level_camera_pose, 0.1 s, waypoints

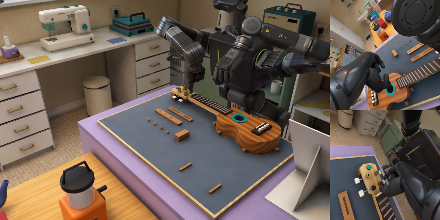R 113 587 1195, 1 100 -1, 19 1 98, 11, tips 15 29 125, 15 66 126, 7 44 74, -10 40 66, -21 39 59. L 215 484 1007, 0 100 0, 77 0 64, 10, tips 17 -29 106, 17 -65 108, 6 -43 74, -10 -40 66, -21 -39 59. Base. Camera 686, 0 51 86, 100 1 0
R528647549501600499519501598011t500500500i500500500m500500500r500500500l500500500 L554621502500600500577500564010t500500500i500500500m500500500r500500500l500500500 B500500500

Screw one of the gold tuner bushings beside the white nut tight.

R528647549499600500463500593011 L554621502500600500577500563011
